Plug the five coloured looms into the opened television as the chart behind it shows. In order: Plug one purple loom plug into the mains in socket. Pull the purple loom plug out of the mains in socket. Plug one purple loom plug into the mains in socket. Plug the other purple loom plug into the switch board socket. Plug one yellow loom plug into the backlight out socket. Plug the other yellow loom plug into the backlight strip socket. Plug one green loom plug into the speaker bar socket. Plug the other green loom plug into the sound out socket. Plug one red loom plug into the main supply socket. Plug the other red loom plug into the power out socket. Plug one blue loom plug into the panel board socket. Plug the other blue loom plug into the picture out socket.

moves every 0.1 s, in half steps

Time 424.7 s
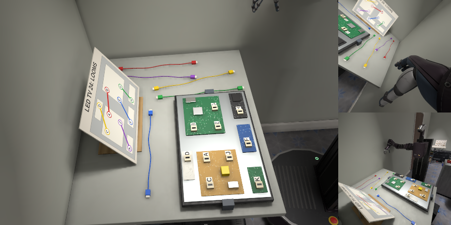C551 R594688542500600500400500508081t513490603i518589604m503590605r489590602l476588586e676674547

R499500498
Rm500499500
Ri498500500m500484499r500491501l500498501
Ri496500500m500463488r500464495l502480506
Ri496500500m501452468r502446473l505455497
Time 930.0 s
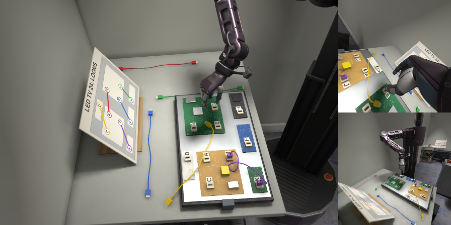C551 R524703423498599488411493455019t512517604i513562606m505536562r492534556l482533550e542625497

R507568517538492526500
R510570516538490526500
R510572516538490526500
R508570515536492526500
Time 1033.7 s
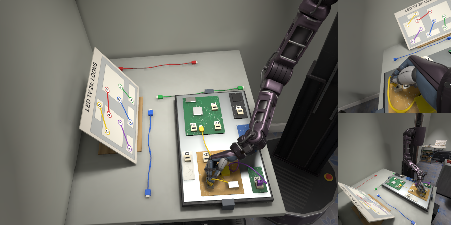C551 R521735366465549420410505543000t514535606i514545606m504540600r491536547l482535543e586692447

Rm500506503
Rm500507504
hold
Rm501507504
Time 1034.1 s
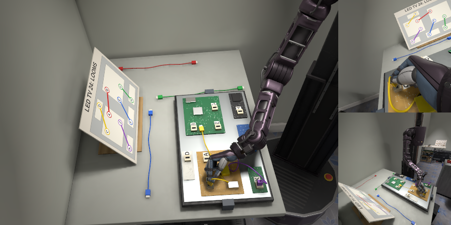C551 R521735366465549420410505543000t514535606i514545606m504541600r491536547l482535543e586692447

hold
hold
Rm499506503
hold
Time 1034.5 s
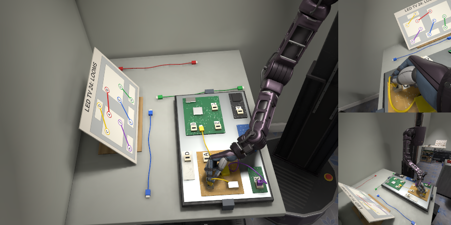C551 R521735366465549420410505543000t514535606i514545606m504542600r491536547l482535543e586692447

Rm499503502
Rm499501502
Rm499499501
Rm500498501
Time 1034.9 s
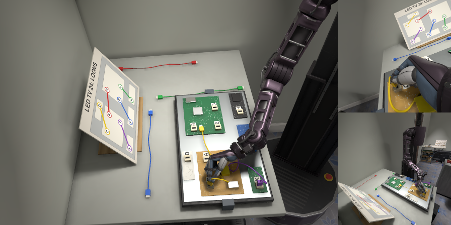C551 R521735366465549420410505543000t514535606i514545606m503540600r491536547l482535543e586692447

hold
Rm500501502
Rm500503503
Rm500506503
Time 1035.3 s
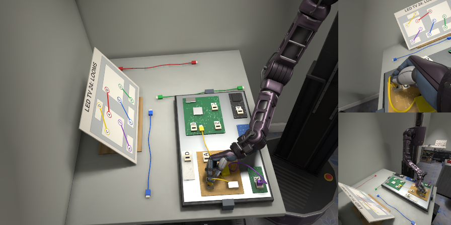C551 R521735366465549420410505543000t514535606i514545606m504539600r491536547l482535543e586692447

Rm500507504
hold
Rm501507504
hold
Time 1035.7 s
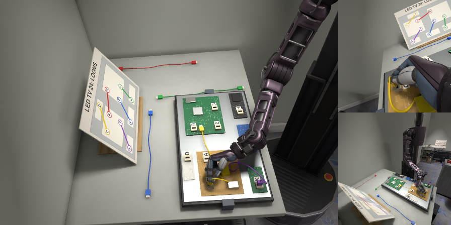C551 R521735366465549420410505543000t514535606i514545606m504540601r491536547l482535543e586692447

Rm500507504
hold
Rm499507504
R501504498500492500500
